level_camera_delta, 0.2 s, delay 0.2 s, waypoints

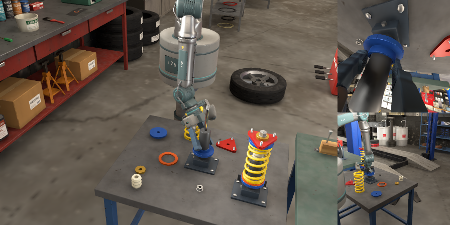R 206 863 1148, 47 73 -49, 72 0 69, 61. Base. Camera 972, 2 53 85, 100 -3 0

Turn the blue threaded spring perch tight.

R502500496500513500491 B499500500
